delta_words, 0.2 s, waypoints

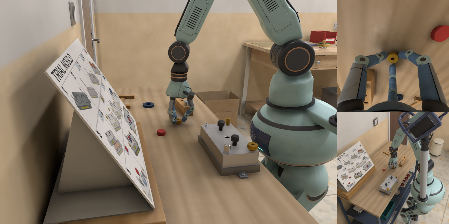R 39 403 984, 0 100 0, -100 0 6, 31, tips 0 -22 147, 21 12 147, -22 12 147. Base. Camera 428, 0 36 93, 100 0 0

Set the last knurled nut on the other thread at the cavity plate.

R down 6 tipaway 0 close 9t500506500i495497500m504498500 B500500500
